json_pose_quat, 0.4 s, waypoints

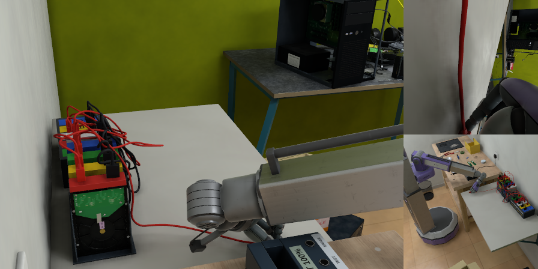R 342 -480 12, -52 55 -66, -70 -71 -5, 0, tips 15 33 122, 17 57 120, 6 37 87, -9 32 78, -18 32 70. Base. Camera 905 27 604, -52 -74 -43, -82 57 2
{"arm": {"position": [0.342, -0.480, 0.012], "rotation": [0.177, -0.846, 0.334, 0.375], "gripper": 0.000, "thumb": [0.015, 0.033, 0.122], "index": [0.017, 0.057, 0.120], "middle": [0.006, 0.037, 0.087], "ring": [-0.009, 0.032, 0.078], "little": [-0.018, 0.032, 0.070]}, "base": [0.000, 0.000, 0.000]}

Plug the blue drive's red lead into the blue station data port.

{"arm": {"position": [0.343, -0.480, 0.011], "rotation": [0.178, -0.847, 0.334, 0.375], "thumb": [0.020, 0.065, 0.105], "index": [0.020, 0.037, 0.112], "middle": [0.006, 0.035, 0.083], "ring": [-0.009, 0.031, 0.075], "little": [-0.017, 0.031, 0.067]}}
